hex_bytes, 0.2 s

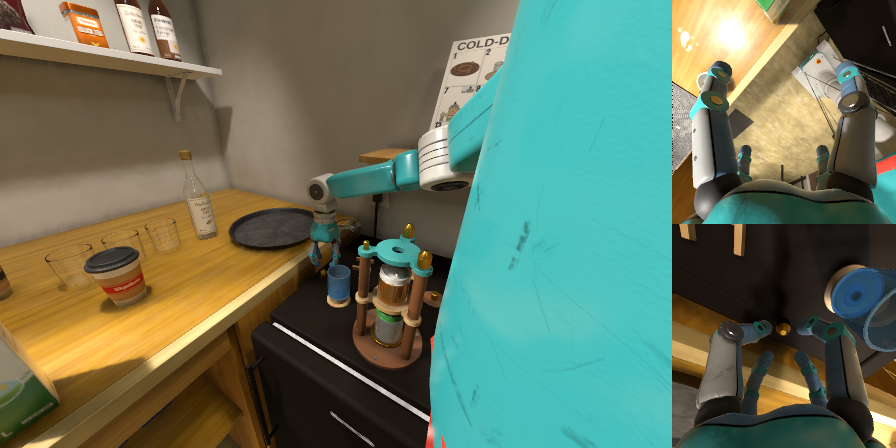R -30 373 553, 0 100 0, -74 0 -68, 40, tips 0 -27 123, 27 0 124, 0 27 123, -27 0 123. L -395 16 33, 0 100 0, 53 0 85, 126, tips 0 73 123, 73 0 123, 0 -73 123, -73 0 123. Base. Head -58 25. Camera 442, 0 42 91, 100 0 0

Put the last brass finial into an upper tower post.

7EA82185C800800800AEA800800800800800800800800800800800800800800800800800800000800800800800800800800800800800800800800800800800800
